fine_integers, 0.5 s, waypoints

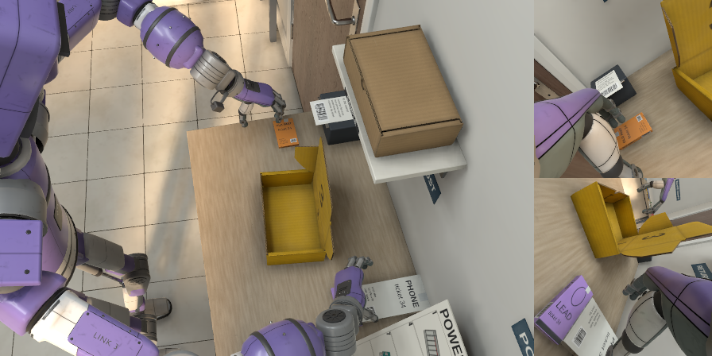R 642 -227 88, 62 1 -79, -1 100 0, 96, tips 15 -9 124, 21 103 125, 4 103 125, -13 104 122. L 499 258 86, 2 -6 -100, -100 0 -2, 70, tips 15 -4 124, 21 -90 126, 4 -90 125, -12 -90 121. Base. Camera 392 -522 1214, 7 47 -88, 98 -18 -2
64185,-22706,8783,-157,24742,41,9600,1490,-929,12390,2127,10317,12510,402,10344,12543,-1297,10375,12197,49925,25767,8606,22046,-22004,887,7050,1520,-423,12432,2085,-8976,12566,400,-8969,12543,-1250,-9010,12139,0,0,0

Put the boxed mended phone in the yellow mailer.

64186,-22700,8767,-156,24746,41,9600,1492,-955,12440,2054,10289,12463,409,10296,12541,-1291,10394,12192,49936,25766,8602,22048,-22007,881,7086,1526,-393,12431,2082,-8994,12564,403,-8986,12545,-1246,-9027,12139,4869,-86,16
